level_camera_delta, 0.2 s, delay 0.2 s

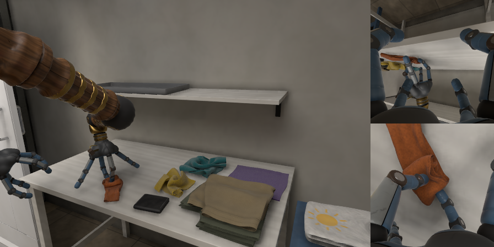R -364 521 1043, 18 96 -22, -60 29 74, 28, tips 0 -23 179, 142 0 161, 0 25 179, -145 0 158. L -646 468 958, 60 71 38, -80 54 25, 140, tips 0 80 179, 80 0 179, 0 -80 179, -80 0 179. Base. Camera 545, -1 25 97, 100 3 0

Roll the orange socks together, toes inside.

R500500499495500496486t500508500i504500497m500492500r499500499 L500500500500500500501t500499500i500500500m500500500r500500500 B500500500
